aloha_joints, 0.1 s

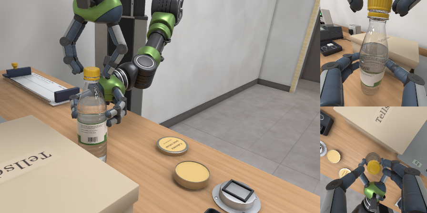R joints -13 42 60 31 -79 107, 741 -23 218, 19 -8 -98, -14 -99 5, 40, tips 0 -29 145, 12 28 147, -12 27 146. L joints -17 20 48 106 -35 -18, 736 -25 114, 96 -18 -20, -18 -98 0, 53, tips 0 34 144, 12 -36 146, -12 -36 146. Torso joints 815. Camera 1259 49 359, -92 12 -38, 9 99 8
[-0.295, 0.356, 0.843, 1.851, -0.612, -0.309, 0.42, 0.000, 0.034, 0.144, 0.012, -0.036, 0.146, -0.012, -0.036, 0.146, -0.234, 0.741, 1.046, 0.542, -1.385, 1.873, 0.32, 0.000, -0.029, 0.145, 0.012, 0.028, 0.147, -0.012, 0.027, 0.146, 0.815]

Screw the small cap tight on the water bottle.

[-0.295, 0.357, 0.831, 1.857, -0.613, -0.314, 0.30, 0.000, 0.009, 0.137, 0.012, -0.013, 0.140, -0.012, -0.014, 0.141, -0.196, 0.897, 0.761, 0.671, -1.609, 1.426, 0.27, 0.000, -0.025, 0.145, 0.012, 0.023, 0.147, -0.012, 0.023, 0.146, 0.815]
